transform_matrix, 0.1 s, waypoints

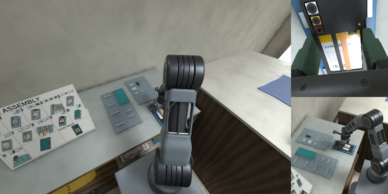R 402 -200 39, 17 0 -99, -1 -100 0, 64. Base. Head -29 47. Camera 10 128 691, 60 -33 -73, -48 -87 0
matrix: 0.985 -0.007 0.171 0.402 -0.007 -1.000 -0.001 -0.200 0.171 0.000 -0.985 0.039; gripper: 0.064
base: 0.000 0.000 0.000
head: -0.506 0.820

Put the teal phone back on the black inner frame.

matrix: 0.985 -0.007 0.172 0.404 -0.007 -1.000 -0.003 -0.199 0.172 0.002 -0.985 0.042
base: 0.000 0.000 -0.001
head: -0.498 0.820
